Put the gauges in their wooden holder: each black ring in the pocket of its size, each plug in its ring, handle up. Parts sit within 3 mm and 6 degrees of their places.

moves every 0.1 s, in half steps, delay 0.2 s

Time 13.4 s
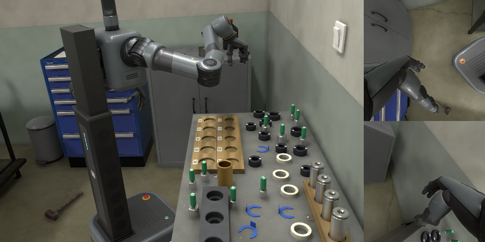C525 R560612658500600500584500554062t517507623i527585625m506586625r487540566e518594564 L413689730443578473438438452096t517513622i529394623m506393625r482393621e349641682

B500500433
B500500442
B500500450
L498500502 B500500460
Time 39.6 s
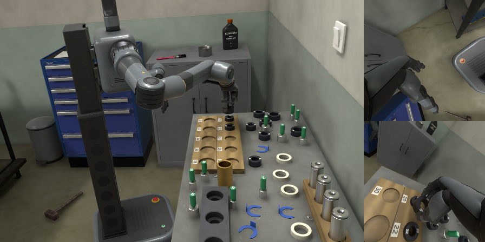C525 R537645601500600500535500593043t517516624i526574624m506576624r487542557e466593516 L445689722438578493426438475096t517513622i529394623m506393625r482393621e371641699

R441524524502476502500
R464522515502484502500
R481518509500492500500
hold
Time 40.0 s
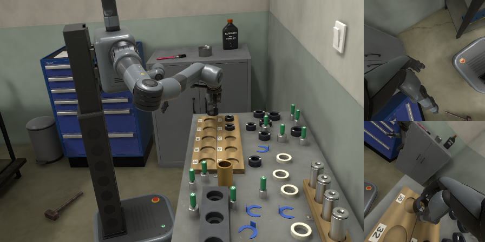C525 R521651608500600501513499599043t517516624i526574624m506576624r487542557e464595515 L444689722438578493426438475096t517513622i529394623m506393625r482393621e371641699

hold
R500498500
hold
R500500500
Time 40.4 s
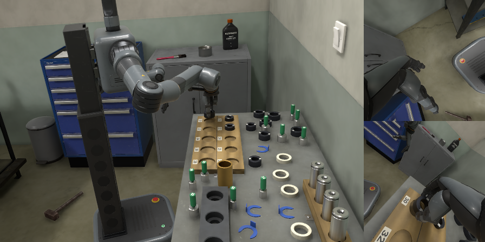C525 R519653609500600500509500600043t517516624i526574624m506576624r487542557e464596516 L444689722438578493426438475096t517513622i529394623m506393625r482393621e371641699

R500508500
R498518502
R498520502498500502500
R500518500
R500514500
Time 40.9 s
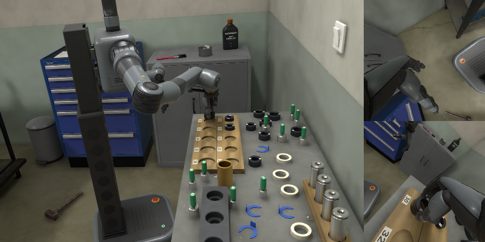C525 R519656610500600500509500600043t517516624i526574624m506576624r487542557e464597516 L444689722438578493426438475096t517513622i529394623m506393625r482393621e371641699

R498514500
R498512500
R500510500
hold
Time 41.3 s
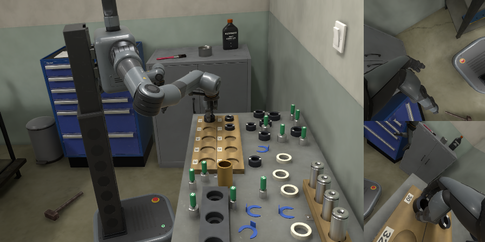C525 R519659610499600500509500600043t517516624i526574624m506576624r487542557e464599517 L445689722438578493426438475096t517513622i529394623m506393625r482393621e371641699

hold
R498500498
hold
Rt502516497i499492498m500492498r500501499
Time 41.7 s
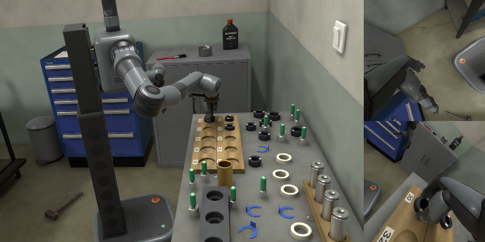C525 R519661610499600500509500600043t517516624i526574624m506576624r487542557e464600517 L444689722438578493426438475096t517513622i529394623m506393625r482393621e371641699

Rt501506500i500497500m500497500r500501500
R500498500t500499500i500501500m500501500r500499500
Rt500499500i500501500m500501500r500499501
R500496500t500498500i500502500m500502500
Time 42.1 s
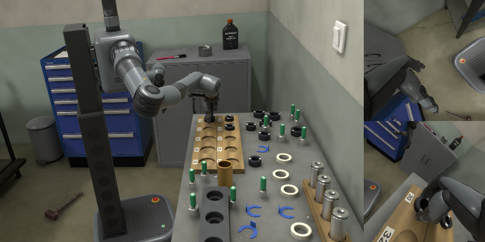C525 R519661610499600500509500600044t517515624i526575625m506576625r486543557e464600517 L444689722438578493426438475096t517513622i529394623m506393625r482393621e371641699

R500482500t500498500i500502500m500502500
R503468495500502500500t500495500i501506500m500505500r500500501
R520456483500512500500t500491500i501511500m500510500r500499505
R540452468500522500500t500491500i501511500m500510500r500499505
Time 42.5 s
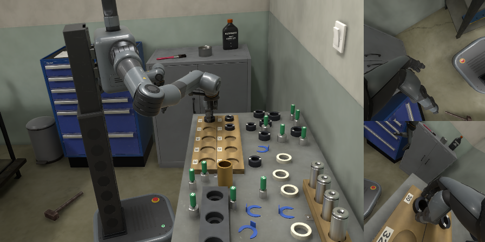C525 R519658610499600500510500600049t516513624i526578625m506579625r487542557e464599517 L444689722438578493426438475096t517513622i529394623m506393625r482393621e371641699

R556454456500530500500r500499506
R566458450500536500500r500499505
R567464448500538500500
R567468448500536498500t501500500r500500502
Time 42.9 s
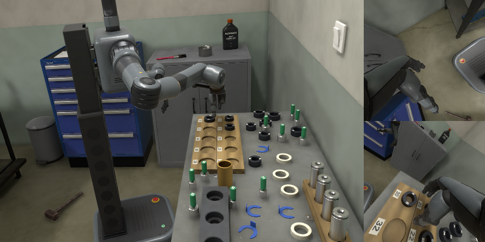C525 R528648602499600500527500596069t516504624i527589625m506589625r487540564e463592514 L444689722438578493426438475096t517513622i529394623m506393625r482393621e371641699

R567472446500536498500e499474496
R567474448500538498500
R567476448500538498500
R566480448498536500500
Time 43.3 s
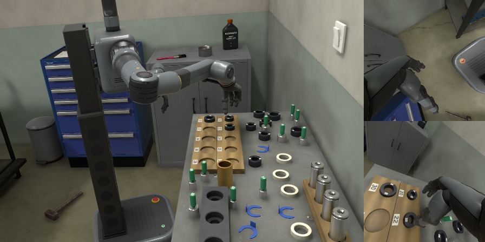C525 R543641591500600501553499585070t517503624i527589625m506590625r487540566e462587513 L444689722438578493426438475096t517513622i529394623m506393625r482393621e371641699

R567488446498536500500
R566498448500536498500
R567512448500538498500
R566526450500538498500
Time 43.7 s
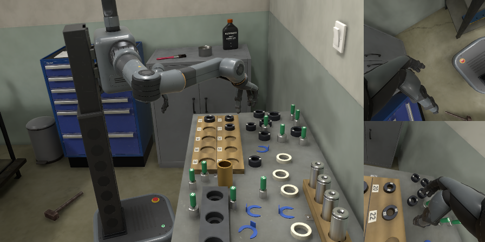C525 R558638579500600501574500567070t517503624i527589625m506590625r487540566e465586514 L444689722438578493426438475096t517513622i529394623m506393625r482393621e371641699

R557548458500532498500
R546564465500524498500
R528570480500516498500
R509564493
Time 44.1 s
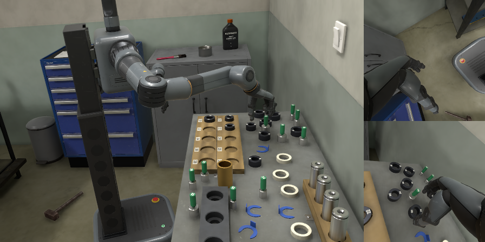C525 R571645569500600501589499546070t517503624i527589625m506590625r487540566e469592517 L444689722438578493426438475096t517513622i529394623m506393625r482393621e371641699

R500546500
R498528500
R498514500
hold
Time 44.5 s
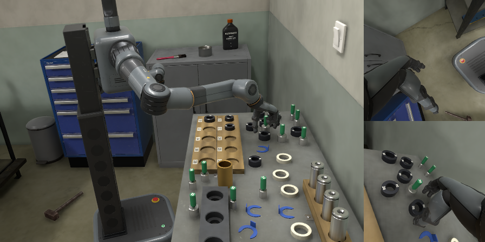C525 R574657567501600501591499541070t517503624i527589625m506590625r487540566e470600519 L444689722438578493426438475096t517513622i529394623m506393625r482393621e371641699

hold
hold
R498510500t500505500i499495500m500495500
R498520500
R498526500i500495500m500495500
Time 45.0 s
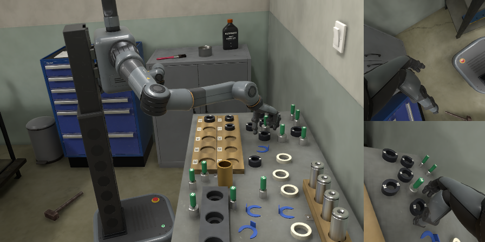C525 R574658567501600501591498542070t517503624i527589625m506590625r487540566e470601519 L444689722438578493426438475096t517513622i529394623m506393625r482393621e371641699

R500522500t500504500i500495500m500495500
R500516500t500504500i500495500m500495500
R500508500t500504500i500495500m500495500
R500504500t500504500i500495500m500495500
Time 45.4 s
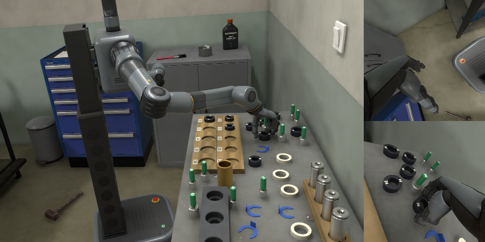C525 R573663567501600501591499541057t517509624i527582625m506583625r487540566e469603520 L445689722438578493426438475096t517513622i529394623m506393625r482393621e371641699

Rt500504500i500495500m500495500
Rt499504500i500495500m500495500
Rt499504500i500495500m500495500
Rt500499500i500495500m500498500
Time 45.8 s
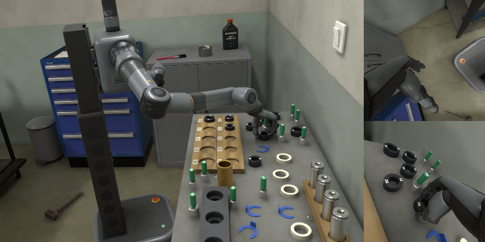C525 R573664567501600501591499541047t517514624i526576625m506577625r487540566e469604520 L444689722438578493426438475096t517513622i529394623m506393625r482393621e371641699

Rt501505499i500499499m500498499
Rt501514498i500496499m500495498r500500498
Rt502522496i499493498m500492497r500500497
Rt501521496i499491498m500491497
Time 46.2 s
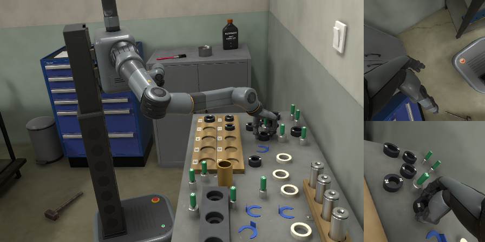C525 R573664567501600501591499541044t517514624i526574624m506575625r487540566e469604520 L444689722438578493426438475096t517513622i529394623m506393625r482393621e371641699

R500496500t501521496i499489498m500489497r500500497
R498484498500502500500r500500497
R493470493500504500500
R480464474500514500500t502521496r500500497
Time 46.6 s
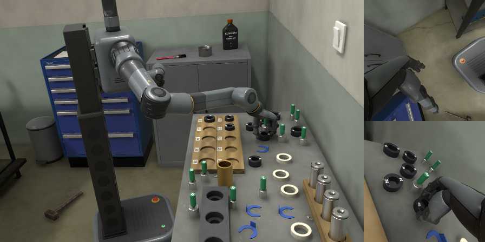C525 R573664567501600501591499541041t517517623i526574624m506574624r487540563e469604520 L445689722438578493426438475096t517513622i529394623m506393625r482393621e371641699

R466462458500526500500
R456468446500534500500
R454474442500534500500r500501498
R452480442500536502500
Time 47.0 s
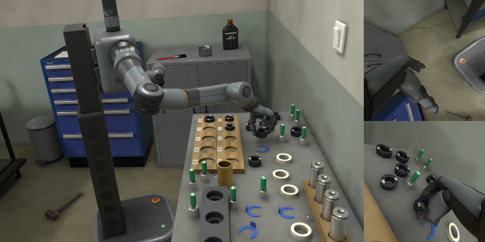C525 R568656561501600501596499528041t517516623i526574624m506574624r487540559e464598516 L445689722438578493426438475096t517513622i529394623m506393625r482393621e371641699

R452484442500536502500
R452488442498536500500r500501499
R454490442498536500500
R453490440500536500500
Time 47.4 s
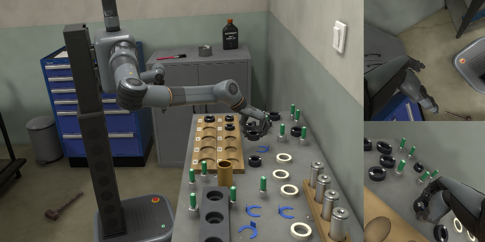C525 R558653548501600501600499502041t517516623i526574624m506574624r487541558e452591511 L445689722438578493426438475096t517513622i529394623m506393625r482393621e371641699

R451492438500538500500e445508498
R451494440500538502500
R451496440500536502500
R454498442498534500500
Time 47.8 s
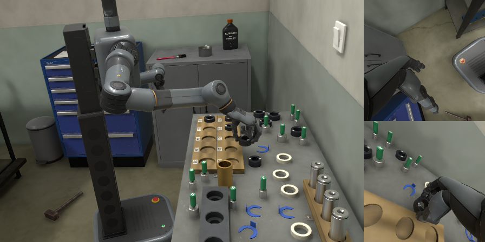C525 R548651535501600501597499474041t517516623i526574624m506574624r487542557e439592509 L445689722438578493426438475096t517513622i529394623m506393625r482393621e371641699

R456500448498532500500
R463504455500528502500
R471506464500522502500
R481508476498516500500
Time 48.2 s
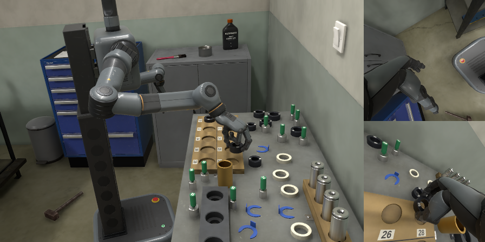C525 R538651522501600500587499451041t517516623i526574624m506574624r487542557e428595510 L444689722438578493426438475096t517513622i529394623m506393625r482393621e371641699

R488508488498510500500e494498501
R495504495
hold
hold
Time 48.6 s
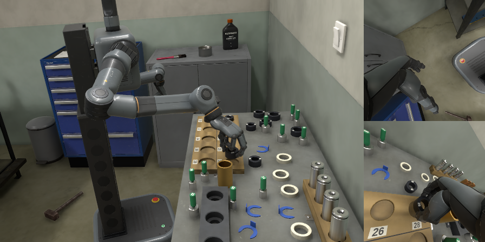C525 R534653518501600500581499442041t517516623i526574624m506574624r487542557e424597511 L445689722438578493426438475096t517513622i529394623m506393625r482393621e371640699

hold
R499506504
R497514505502500500500
R497516505
R498512502
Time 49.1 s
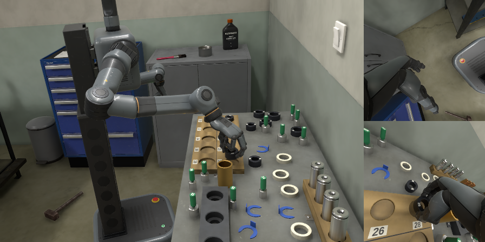C525 R534654518501600500581500442041t517516623i526574624m506574624r487542557e424597511 L444689722438578493426438475096t517513622i529394623m506393625r482393621e371640699

R500512502
R500516502
R500514502
R498512500
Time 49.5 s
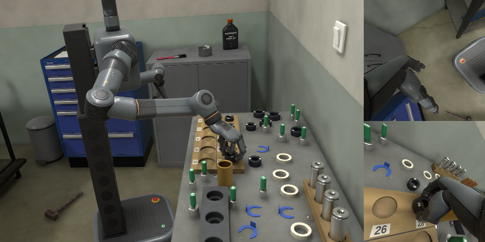C525 R534658518501600501581500442041t517516623i526574624m506574624r487542557e424598512 L444689722438578493426438475096t517513622i529394623m506393625r482393621e371640699

R500508500
R498508500
hold
hold
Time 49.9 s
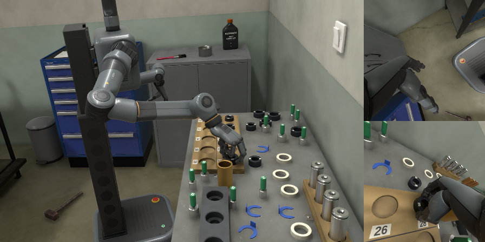C525 R534660518501600501581500442041t517517623i526574624m506574624r487542557e424599512 L444689722438578493426438475096t517513622i529394623m506393625r482393621e371640699

hold
Rt501511499i500494499m500494499
R498498502t500499500i500499500m500499500
Ri500501500m500501500
R498496502t500499500i500502500m500502500
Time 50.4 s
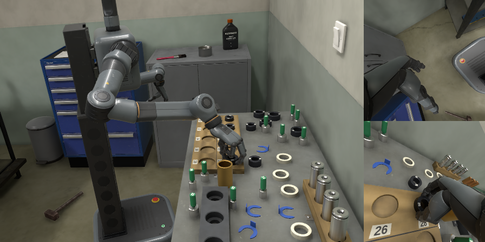C525 R534661518501600501581500442042t517516623i526574624m506575625r487542557e424600512 L445689722438578493426438475096t517513622i529394623m506393625r482393621e371640699

R500482502t500499500i500502500m500502500
R503468504500498500500t500498500i500502500m500502500
R519460522498490500500t500493500i501507500m500508500r500499503e519478491
R536460541498480502500t500495500m500507500r500499505
